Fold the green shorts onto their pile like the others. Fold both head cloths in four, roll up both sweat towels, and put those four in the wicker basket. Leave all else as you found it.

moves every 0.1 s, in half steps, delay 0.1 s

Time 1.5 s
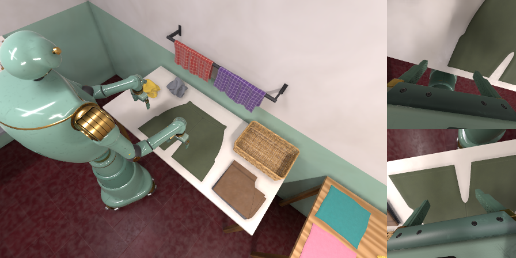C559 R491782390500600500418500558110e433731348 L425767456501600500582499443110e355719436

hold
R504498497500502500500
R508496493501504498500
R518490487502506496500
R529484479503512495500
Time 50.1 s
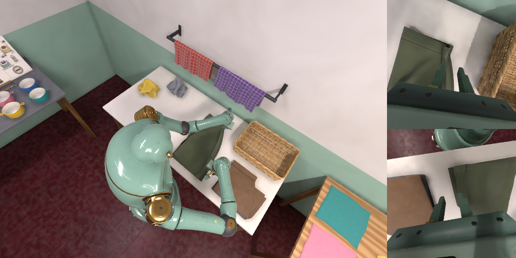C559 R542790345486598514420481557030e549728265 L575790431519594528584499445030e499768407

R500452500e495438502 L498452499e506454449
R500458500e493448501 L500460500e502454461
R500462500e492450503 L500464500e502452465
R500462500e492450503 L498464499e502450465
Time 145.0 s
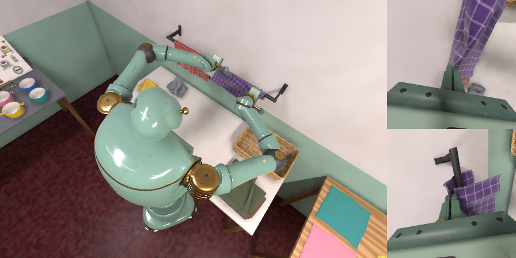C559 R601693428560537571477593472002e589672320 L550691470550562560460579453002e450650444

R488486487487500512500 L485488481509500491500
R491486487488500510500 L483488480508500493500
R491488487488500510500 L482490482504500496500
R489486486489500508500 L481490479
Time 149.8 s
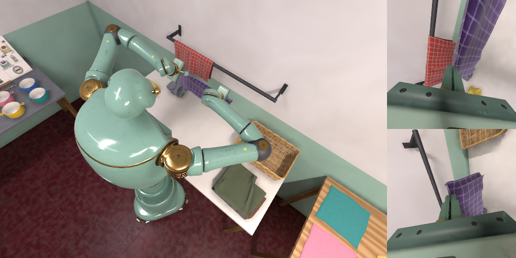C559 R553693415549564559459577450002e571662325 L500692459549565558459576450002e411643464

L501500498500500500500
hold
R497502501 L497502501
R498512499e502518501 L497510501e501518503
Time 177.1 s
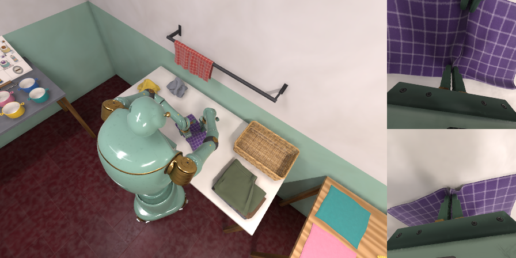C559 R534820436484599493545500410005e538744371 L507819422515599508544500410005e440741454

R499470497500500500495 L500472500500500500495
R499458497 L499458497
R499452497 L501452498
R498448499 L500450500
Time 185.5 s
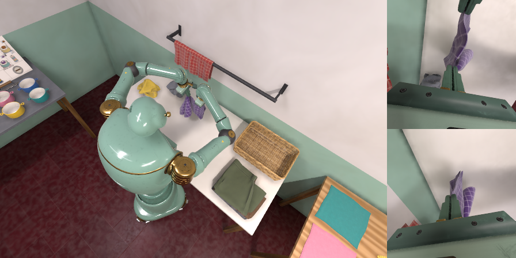C559 R525752449506595529438527426002e552717372 L503751468528595512438528426002e414703472

R440514530493500505500 L435514530495500506500
R441516528496500504500 L438518529494500508500
R444518526497500505500 L444518527493500505500
R451516522497500505500 L452516523496500504500
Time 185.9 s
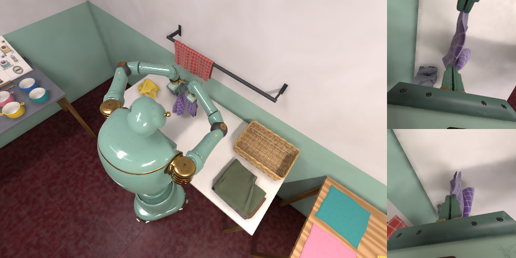C559 R514755455503597525437521425002e544717379 L491754474524597508437522426002e404704472

R460512518496498503500 L461514519496500504500
R474508512 L473510513
R486506506499500502500 L485506508499500502500
R495506502 L495506502
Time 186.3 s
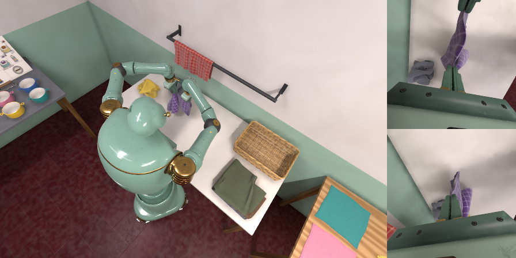C559 R505758460501598522437518424002e536717384 L482757479522597504436518425002e397706472

R501508498 L501508498
R504516496 L504516496
R505524494 L505524494
R509532491 L509530491
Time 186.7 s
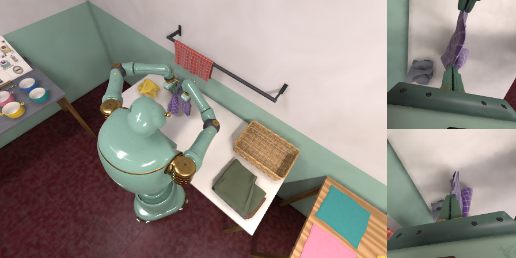C559 R505760460500598522437517424002e536719384 L482760479522598504436517425002e397707472

R513536488 L511536488
R516536486e511532483 L514536485
R517534484 L518532482
R519530480 L519530480
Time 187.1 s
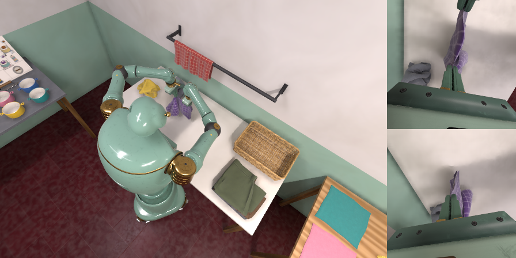C559 R508769457500598522437517424002e539726380 L485768476521598504436517425002e401712471

R521528477501500498500 L520528479501500498500
R524526474 L523524476
R525524472 L526524471503500499500
R526522471501500498500 L526524471
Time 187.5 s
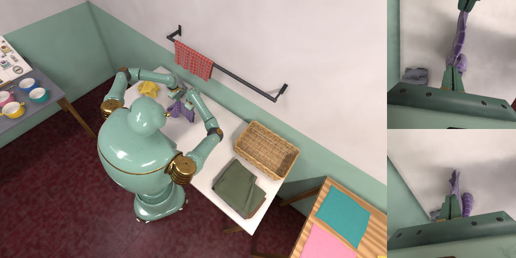C559 R513775452501597523437518425002e544730374 L490775472522597505437518425002e406715471

R527524469 L527522469501500498500e528506498
R527524469503500499500 L527522469501500498500
R527522469 L525522468501500498500
R525522468 L524522470501500498500
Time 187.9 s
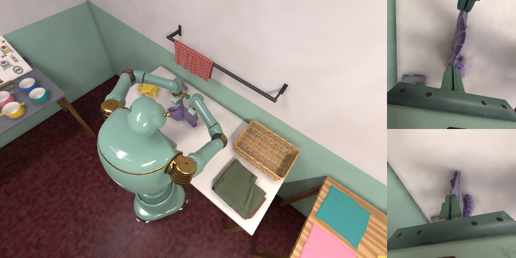C559 R518780446502597524437520425002e549734368 L495779466523597506437520425002e411717471

R524524470501500498500 L524522470504500497500
R524524470 L523524471
R524524470501500498500 L522524471501500498500
R522524471501500498500 L520524470501500498500
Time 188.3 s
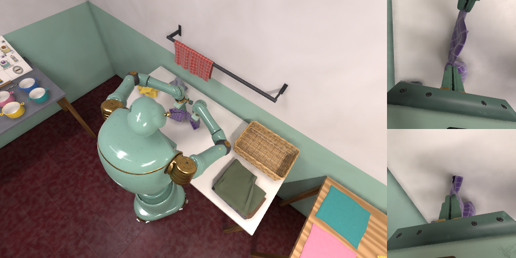C559 R525786439503597525437521425002e555738359 L502785458524597508437522425002e419721469

R520524470503500499500 L522522471504500497500
R521524468503500499500 L523522469
R523522469 L521524468501500498500
R520524470501500498500 L521524468502500496500
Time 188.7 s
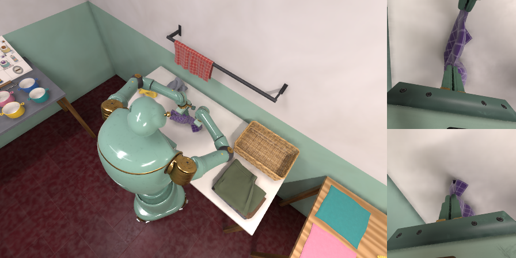C559 R530792432504596527437523426002e558741351 L506791452525596509437523426002e424725467

R520524470502500496500 L520524470504500497500
R521524468 L518524469
R519524467 L519522467
R519524467 L517524466
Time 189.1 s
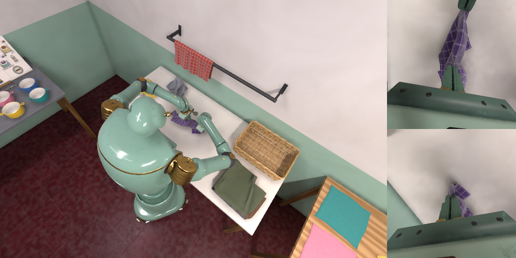C559 R534797425506596528438525426002e561744343 L511796445526596511438525426002e430729464

R519522467 L516524468
R517524466 L516522468501500498500
R516522468 L516522468
R514518473 L514518473
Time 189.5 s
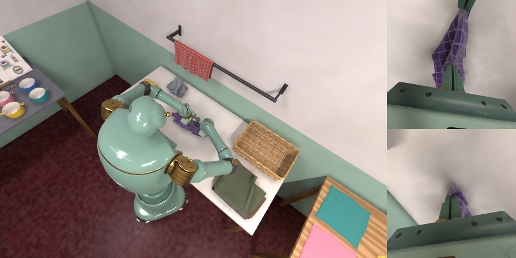C559 R538803418506596528438525426002e562745335 L515802437527596511438526426002e436733460

R511514479 L511514479
R505510485 L505510485
R503506490 L503504490
hold
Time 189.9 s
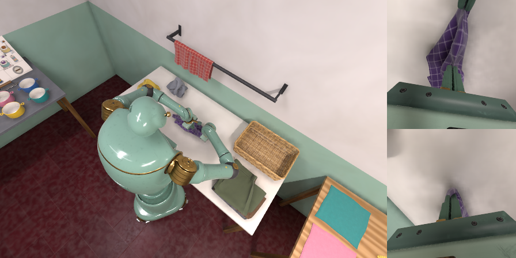C559 R540805414506596528438525426002e563746331 L517805433527596511438526426002e438735458

L501500498
R500500500503500499500 L500500500
hold
R498498499500500500500
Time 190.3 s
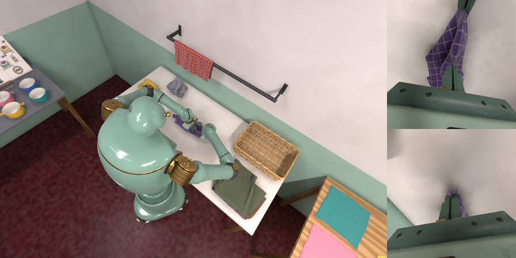C559 R540806413506596529438526426002e563746330 L517805433527596511438526426002e438735457

hold
hold
R500500500500500500528 L498500499500500500528
hold
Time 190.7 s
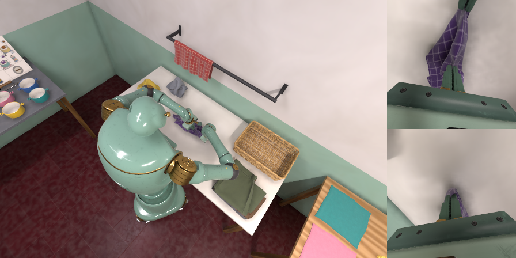C559 R540806413506596528438526426002e563746331 L517805433527596511438526426002e438735457

hold
L500498500
R500496500500500500505 L500496500500500500505
R500484500 L500484500
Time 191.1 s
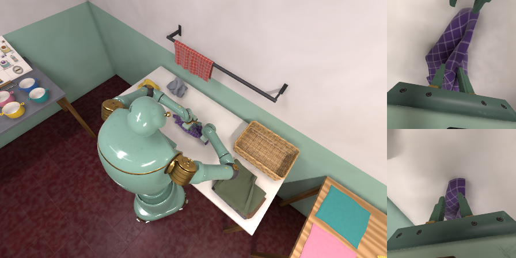C559 R540806413506596528438526426035e563746331 L517805433527596511438526426035e438735458

R499472497 L498472499
R499472497 L496474500
R499476497 L493480501
R496468494 L487472504
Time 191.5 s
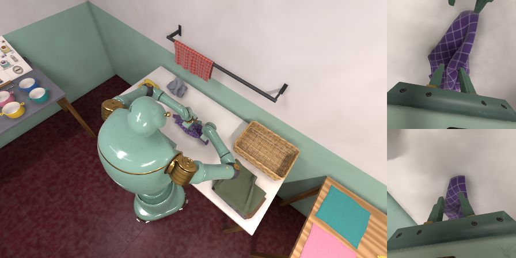C559 R540801413506596529438526426035e565743331 L516800433527596511438526426035e438732459

R495452493500500500505 L478460504500500500504
R493444492 L469450509
R491446491497504501504 L464448513
R492458489494514504500 L459462519498494504500
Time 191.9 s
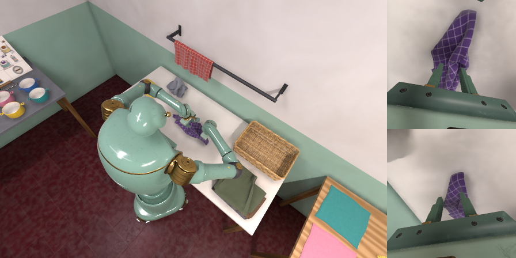C559 R539792412506596529438526426040e567740331 L512792434527596511438526426039e434728463

R491468491491522504500 L455476527495486506500
R490472493490526506500 L455484531494480508500
R488474494490528506500 L454488533493476510503
R485476495490528506503 L452490536492474512500
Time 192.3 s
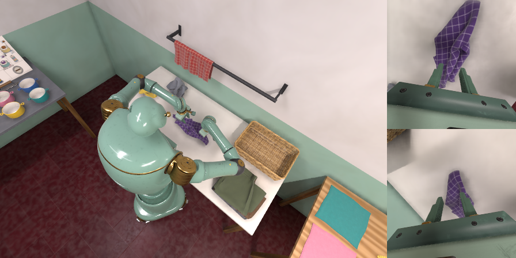C559 R538784410507597523427520435040e569734334 L503786440523597511444522420039e426723467

R484478496490526506500 L451492540492474512500
R482482500490526506500 L450492542493474510500
R479484501489526508500 L449492544493476510500
R481484502490526506500 L449494548493476510500
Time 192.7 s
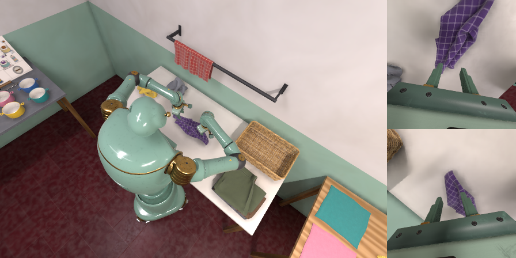C559 R534779409506599513413511453043e569728342 L491784450513599508462512408042e414718470

R478486504490526506500 L449496553493474510503
R477490506490526506500 L448496554493474510500
R477492506490526506500 L450496555493476510500
R481494506493522505500 L457496550494480508500
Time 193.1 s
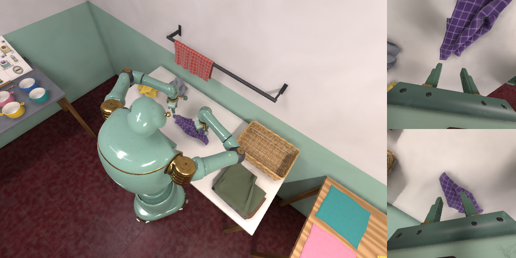C559 R529776411503600505404504471043e567724349 L479783462505600504480505402045e405715471

R484498505494516504500 L466498541495486506500
R489498504496510503500 L477500529497490505500
R494498504496506503500 L486500518498494504500
R496500500499504502500 L494498508
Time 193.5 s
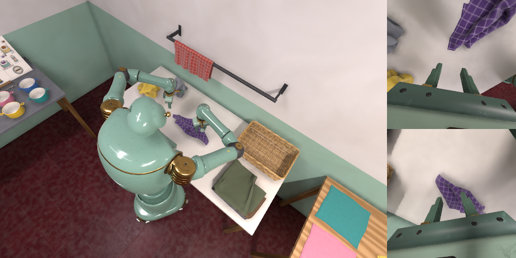C559 R526776412500600500402500482043e566722352 L472783470500600500490500400045e401714471

R498500499 L497498501500498500500
hold
hold
L503500499500504500500
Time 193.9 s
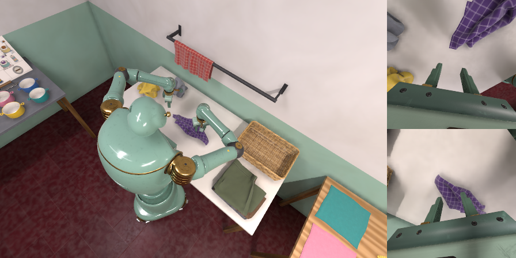C559 R526776412500600500401500483043e566722352 L472783471500600500491500400045e400714471

L503500499500508500500
L505500498500514500500
L508500497500520500500
L509500496500526500500
